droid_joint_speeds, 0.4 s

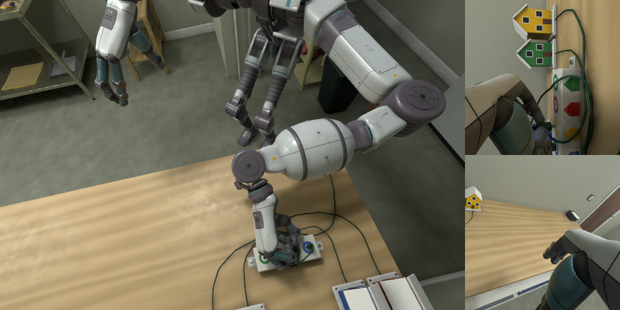R joints 144 30 -79 113 78 -98 81, 661 26 1172, 0 0 -100, 100 0 0, 119, tips 21 -14 152, 30 130 154, 6 130 155. L joints 106 63 -77 106 14 -101 34, 764 550 921, -14 81 -57, -96 -26 -12, 1, tips 25 -42 134, 27 -69 137, 9 -57 77. Torso joints 327. Base. Camera 878 494 1540, -37 -34 -87, -55 83 -9

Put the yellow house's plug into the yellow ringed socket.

[0.00, 0.00, 0.00, 0.00, 0.00, 0.00, 0.00, 0.00, 0.000, 0.000, 0.000, 0.000, 0.000, 0.000, 0.000, 0.000, 0.000, -0.01, 0.00, 0.00, -0.01, -0.01, 0.01, 0.01, 1.00, 0.002, -0.020, -0.013, 0.004, 0.018, -0.015, 0.000, 0.002, 0.003, 0.000, 0.000, 0.000, 0.000]
